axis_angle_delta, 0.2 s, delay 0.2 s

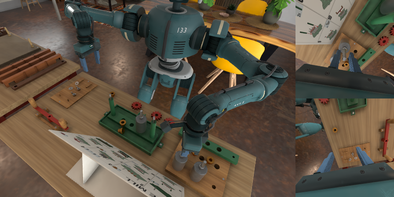R 330 -305 1016, 1 0 -100, 99 -16 1, 70. L 547 221 964, 1 0 -100, -98 -20 -1, 27. Base. Camera 846 181 1475, -66 -24 -72, -38 92 5

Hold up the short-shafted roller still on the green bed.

right position: 0.0 0.0 0.0
left position: -0.4 -1.0 4.3; rotation: 0.02 0.15 -0.99 0.3
base: 0.0 0.0 0.0
